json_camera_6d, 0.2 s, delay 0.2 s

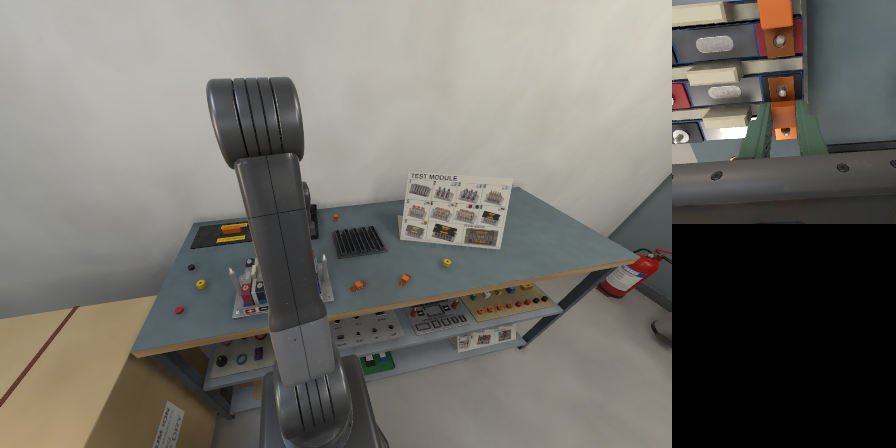R -114 94 787, -1 79 62, -20 -61 77, 21. Base. Head -11 38. Camera 684, 0 -79 -62
{"arm": {"position": [-0.114, 0.094, 0.787], "rotation": [-0.979, 0.121, -0.163, -0.202, -0.606, 0.769], "gripper": 0.021}, "base": [0.000, 0.000, 0.000], "head": [-0.192, 0.662]}

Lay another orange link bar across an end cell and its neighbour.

{"arm": {"position": [-0.114, 0.094, 0.786], "rotation": [-0.979, 0.121, -0.162, -0.202, -0.605, 0.770], "gripper": 0.036}, "base": [0.000, 0.000, 0.000], "head": [-0.191, 0.662]}
